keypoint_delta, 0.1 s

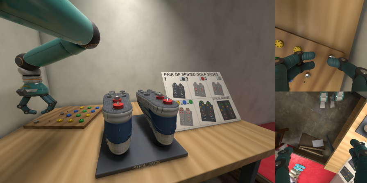R 325 -90 12, 0 100 0, -69 0 72, 126, tips 0 -75 146, 12 74 147, -12 74 147. L -463 187 407, 0 100 -1, -96 0 -29, 23, tips 0 21 130, 12 -20 131, -12 -20 131. Base. Head 46 11. Camera 257, 0 19 98, 100 0 0

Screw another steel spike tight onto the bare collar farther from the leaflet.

R500500500500500500500500500 L472516509504500484496500517t500501500i500500500m500500500 B500500500
